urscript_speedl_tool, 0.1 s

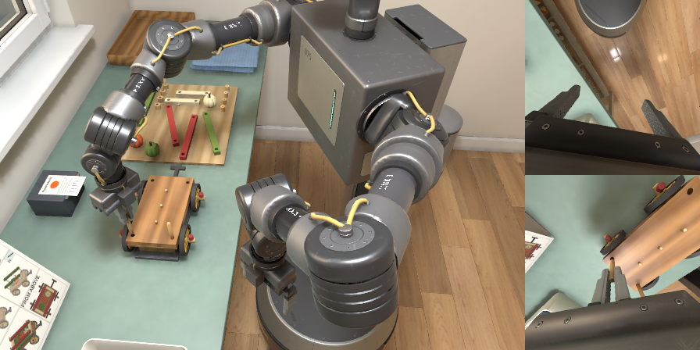R -340 835 666, 0 100 0, 57 0 82, 9. L 7 821 459, 0 100 0, 69 0 -72, 110. Base. Camera 1761, 0 72 69, 100 0 0

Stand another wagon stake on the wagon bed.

speedl(in_tool([0.001, 0.002, 0.026, 0.00, 0.00, 0.00]), a=5) # right
rq_move(255) # right
speedl(in_tool([0.000, 0.000, 0.000, 0.00, 0.00, 0.00]), a=5) # left
rq_move(0) # left
set_base([0.000, 0.000, 0.00])
